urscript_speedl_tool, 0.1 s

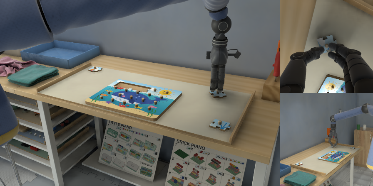R 308 519 1134, 0 100 0, -21 0 -98, 10, tips 0 -17 177, 15 15 179, -15 16 178. Camera 570, -2 43 90, 100 4 0

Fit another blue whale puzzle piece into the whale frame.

speedl(in_tool([0.000, 0.001, 0.038, 0.00, 0.00, 0.00]), a=5)
rq_move(252)
set_thumb([0.000, 0.019, 0.000])
set_index([0.000, -0.022, -0.005])
set_middle([0.000, -0.021, 0.000])
